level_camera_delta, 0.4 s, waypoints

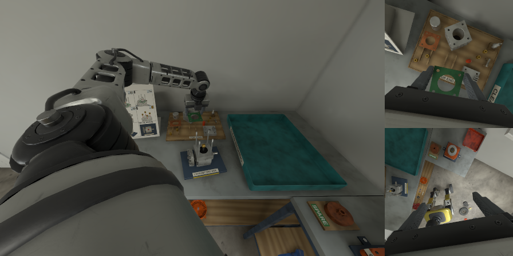R 370 15 -65, 0 100 0, 60 0 -80, 110. L 9 400 566, -12 94 31, 98 5 21, 72. Base. Head 53 42. Camera 556, 0 67 74, 100 0 0

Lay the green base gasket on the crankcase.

R500500500 L514442429496501497496 B500500500
